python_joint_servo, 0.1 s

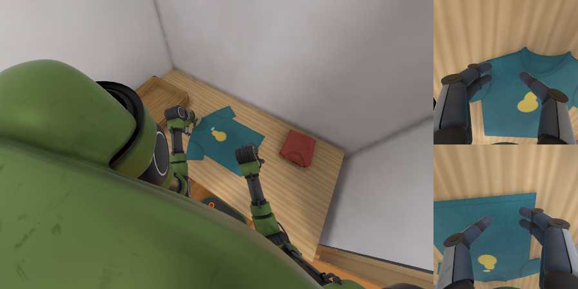R joints -47 2 104 -29 -78 -134, 420 62 75, 0 0 -100, -100 0 0, 46, tips 0 -32 146, 12 31 147, -12 31 147. L joints 40 -4 111 25 -76 140, 420 447 76, 0 0 -100, 100 0 0, 46, tips 0 32 145, 12 -31 146, -12 -31 146. Torso joints 671. Base. Camera 85 36 857, 38 25 -89, 55 -84 0
right.servo_j([-0.814, 0.033, 1.820, -0.503, -1.360, -2.345])
right.gripper.move(0.046)
right.move_thumb(0.000, -0.032, 0.146)
right.move_index(0.012, 0.031, 0.147)
right.move_middle(-0.012, 0.031, 0.147)
left.servo_j([0.698, -0.072, 1.938, 0.442, -1.319, 2.448])
left.gripper.move(0.046)
left.move_thumb(0.000, 0.032, 0.145)
left.move_index(0.012, -0.031, 0.146)
left.move_middle(-0.012, -0.031, 0.146)
torso.move(0.671)
base.move(0.000, 0.000, 0.000)

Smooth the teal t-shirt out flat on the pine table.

right.servo_j([-0.813, 0.026, 1.805, -0.504, -1.339, -2.335])
left.servo_j([0.693, -0.078, 1.921, 0.442, -1.295, 2.442])
left.move_index(0.012, -0.032, 0.147)
left.move_middle(-0.012, -0.032, 0.147)
